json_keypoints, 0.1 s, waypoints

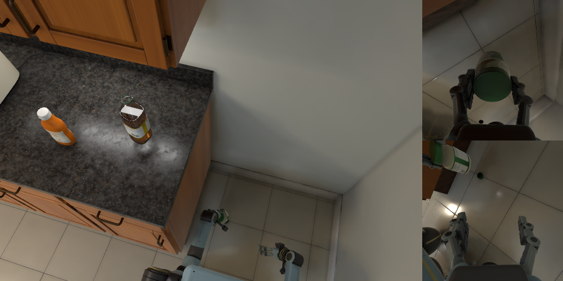R 493 -184 232, 27 50 -82, 51 -80 -32, 94. L 587 121 203, 32 -17 -93, 81 -46 36, 69. Camera 122 27 2039, 45 13 -88, 28 -96 0
{"right": {"points": [461.5, -244.3, 331.0, 464.4, -138.5, 250.8, 522.5, -229.2, 214.0]}, "left": {"points": [548.7, 141.7, 314.4, 623.2, 100.5, 218.9, 551.5, 141.6, 186.5]}}

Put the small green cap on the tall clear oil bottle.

{"right": {"points": [460.8, -244.2, 331.4, 463.8, -138.7, 250.8, 521.5, -229.6, 214.2]}, "left": {"points": [562.5, 130.5, 307.3, 633.3, 91.0, 210.3, 569.4, 127.5, 181.2]}}
